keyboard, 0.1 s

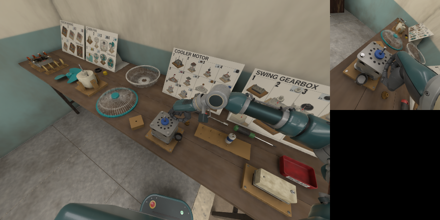R 57 450 319, -13 99 -3, -88 -11 46, 0, tips 17 38 106, 19 58 108, 7 44 63, -10 42 56, -22 42 51. Base. Camera 564, 0 76 65, 100 0 0

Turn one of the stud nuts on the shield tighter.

> s1 k1 e5
